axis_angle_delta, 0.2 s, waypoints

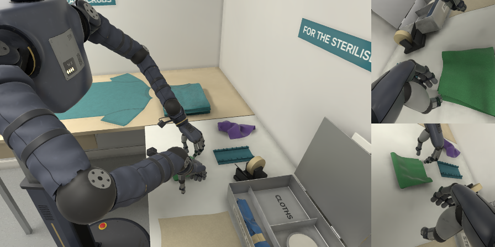R 458 -52 940, -1 -3 -100, 42 90 -4, 60, tips 15 9 124, 21 84 125, 4 84 125, -13 85 122, -28 87 110. L 458 180 887, 1 -1 -100, -85 52 -2, 27, tips 15 -26 124, 21 -68 125, 4 -68 125, -13 -68 122, -28 -71 109. Base. Camera 496 -663 1611, -6 83 -56, 100 6 -1

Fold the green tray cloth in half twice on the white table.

right position: 0.1 -0.6 -0.2; rotation: 0.50 -0.21 0.84 4.0; gripper: 6.0; thumb: 0.0 -0.1 0.0; index: 0.0 0.0 0.0; middle: 0.0 0.0 0.0; ring: 0.0 0.1 0.0
left position: 0.0 0.0 -1.1; rotation: -0.25 -0.86 -0.45 0.1; gripper: 2.7; thumb: 0.0 0.0 0.0; index: 0.0 0.0 0.0; middle: 0.0 -0.1 0.0; ring: 0.0 -0.1 0.0; little: 0.0 0.0 0.0
base: 0.0 0.0 0.0
